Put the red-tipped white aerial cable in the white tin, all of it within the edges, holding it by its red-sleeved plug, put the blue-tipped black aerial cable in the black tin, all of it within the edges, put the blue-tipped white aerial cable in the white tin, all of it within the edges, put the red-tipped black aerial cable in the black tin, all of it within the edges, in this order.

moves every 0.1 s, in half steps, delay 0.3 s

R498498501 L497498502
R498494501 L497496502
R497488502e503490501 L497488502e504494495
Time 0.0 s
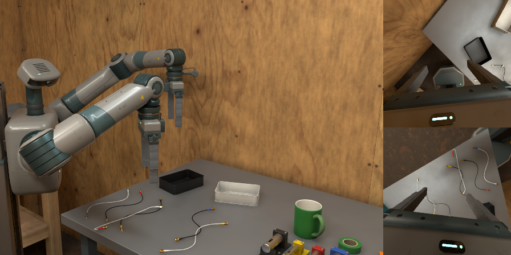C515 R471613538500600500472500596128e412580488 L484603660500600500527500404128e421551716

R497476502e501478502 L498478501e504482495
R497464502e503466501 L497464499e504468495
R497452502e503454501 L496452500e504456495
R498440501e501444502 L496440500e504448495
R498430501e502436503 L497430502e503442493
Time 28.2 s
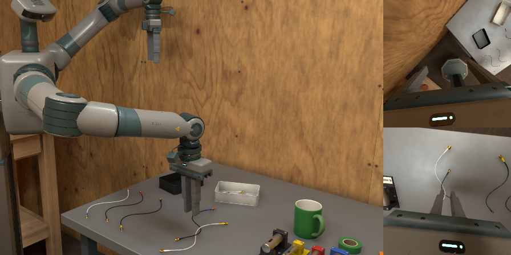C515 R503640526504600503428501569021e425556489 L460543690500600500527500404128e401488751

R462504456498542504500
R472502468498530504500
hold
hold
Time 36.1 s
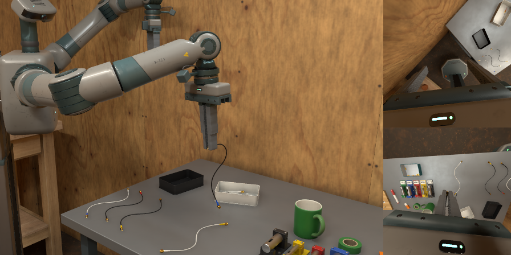C515 R516582506508600500435505576008e430542493 L460543690500600500527500404128e401488751

hold
hold
hold
hold
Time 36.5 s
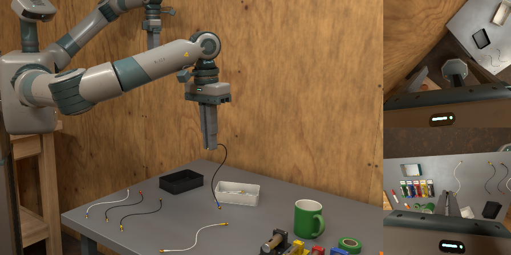C515 R516582506508600500435505576008e430542493 L460543690500600500527500404128e401488751

hold
hold
hold
hold
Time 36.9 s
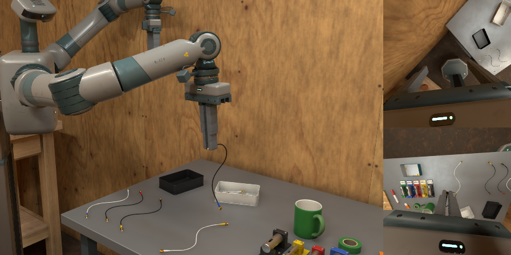C515 R516582506508600500435505576008e430542493 L460543690500600500527500404128e401488751

hold
hold
hold
hold
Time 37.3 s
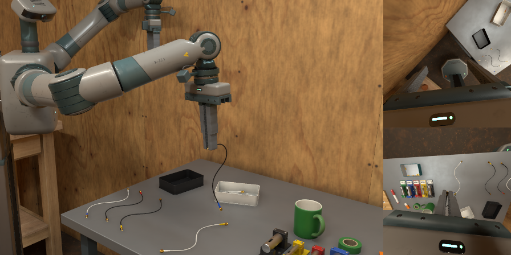C515 R516582506508600500435505576008e430542493 L460543690500600500527500404128e401488751

hold
hold
hold
hold
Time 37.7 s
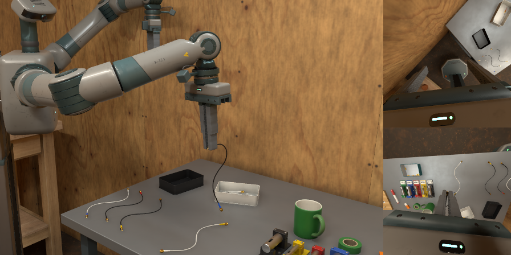C515 R516582506508600500435505576008e430542493 L460543690500600500527500404128e401488751

hold
hold
hold
hold
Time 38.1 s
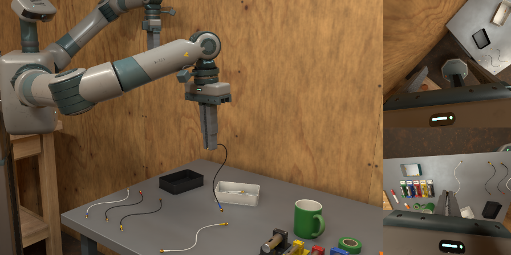C515 R516582506508600500435505576008e430542493 L460543690500600500527500404128e401488751

R497498509499496498500e501494502
R495498518499492498500
R492498531499484498500
R489496543499480498500
R488496555499472498500
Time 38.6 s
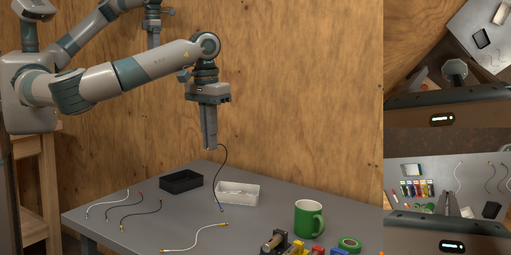C515 R516582506509600500435506575008e430542493 L460543690500600500527500404128e401488751

R488498567496468498500
R485498581496460498500
R485498591496456498500
R483498599496452498500
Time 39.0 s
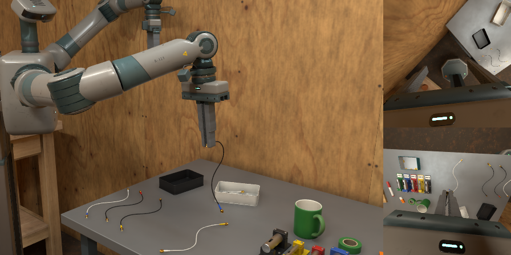C515 R515582513510600500426507567008e430542492 L460543690500600500527500404128e400488751

R482498602496452498500e519492514
R482498602495450496500e524488518
R482498602495450496500e525488520
R482498602495450496500e526488521
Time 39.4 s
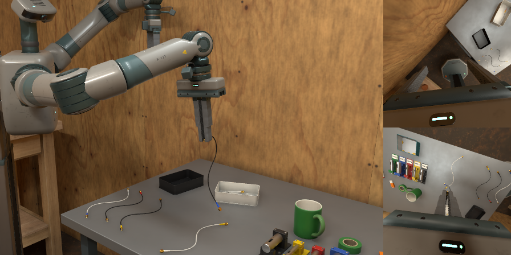C515 R513582525511599500414510550008e431542493 L460543690500600500527500404128e401488751

R482498602495452496500
R482498602493452497500
R482498602493452497500
R482500602493450497500
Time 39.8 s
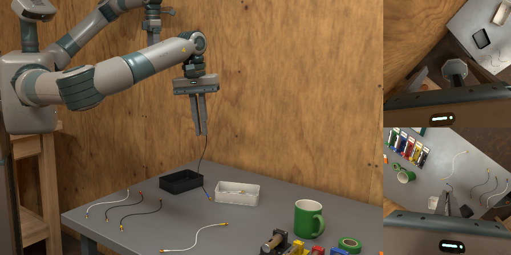C515 R511583543513599500403513521008e434540496 L460543690500600500527500404128e401488751

R482500602493450497500
R482498602493450497500
R482498602493450497500
R482498602493452497500e543480548
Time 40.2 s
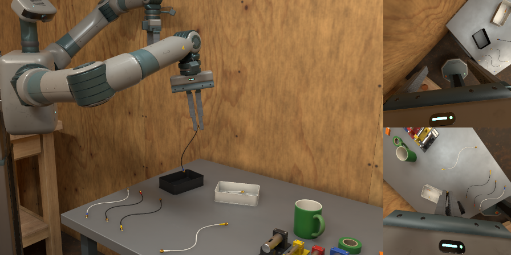C515 R509583557515599499401515498008e439538500 L460543690500600500527500404128e401488751

R482498602493452497500
R482498602493452497500
R482498602491450497500
R482498602491450497500
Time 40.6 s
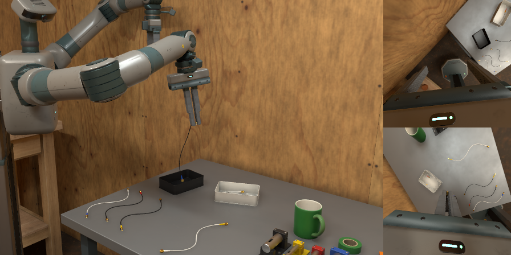C515 R506583573517599500406516470008e446537507 L460543690500600500527500404128e401488751

R483498599491452497500
R484498594493456497500
R485500584493460497500
R487498572493466497500
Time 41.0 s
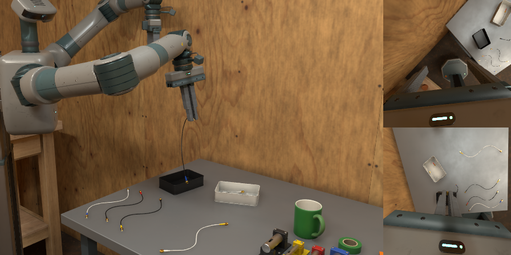C515 R504583589518598500418515445008e452534515 L460543690500600500527500404128e401488751

R489498560494470499500e526486548
R490498547496476498500
R492498536497482499500
R494498523
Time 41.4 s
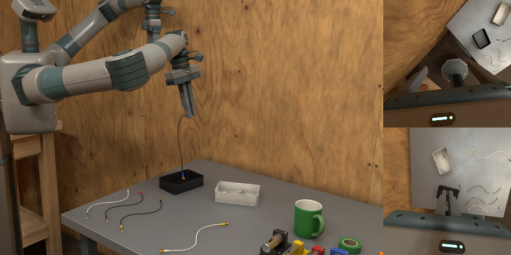C515 R502583604520598500434513426008e458532524 L460543690500600500527500404128e401488751

hold
hold
hold
hold
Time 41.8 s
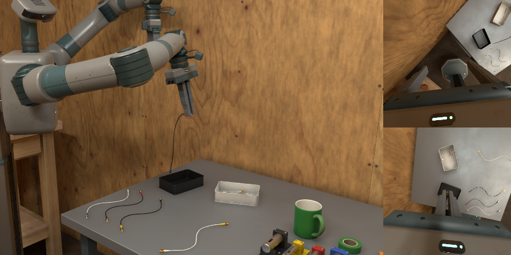C515 R501583609520598500442512420008e461531529 L460543690500600500527500404128e401488751

hold
hold
R497498499
hold
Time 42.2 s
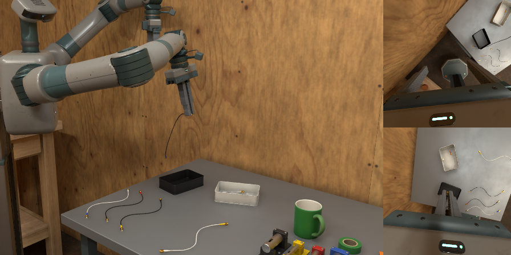C515 R501583609520598500442512419008e461530530 L460543690500600500527500404128e401488751

hold
R496498500
hold
hold
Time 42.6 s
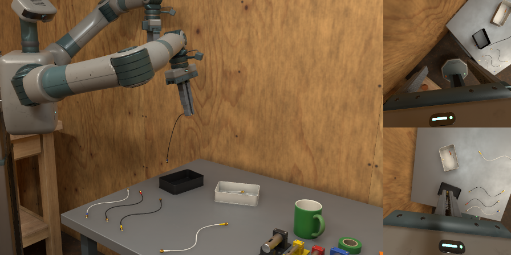C515 R501583609520598500442512420008e461531529 L460543690500600500527500404128e401488751

hold
hold
hold
hold
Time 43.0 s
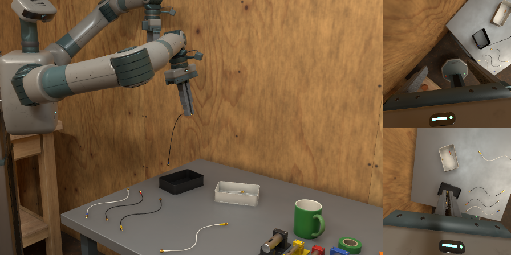C515 R501583609520598500442512420008e461531529 L460543690500600500527500404128e401488751

hold
hold
hold
hold
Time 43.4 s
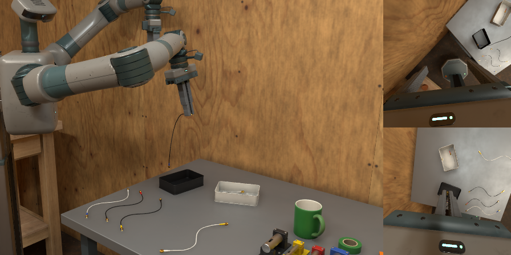C515 R501583609520598500442512420008e461531529 L460543690500600500527500404128e401488751

hold
hold
hold
hold
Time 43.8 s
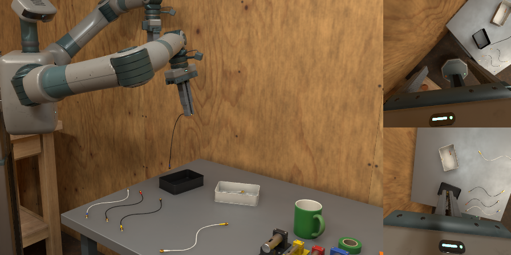C515 R501583609520598500442512420008e461531529 L460543690500600500527500404128e401488751

hold
hold
hold
hold
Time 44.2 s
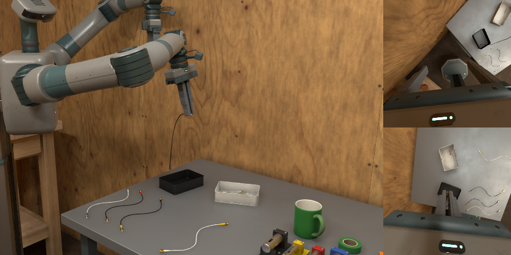C515 R501583609520598500442512420008e461531529 L460543690500600500527500404128e401488751

hold
hold
hold
hold
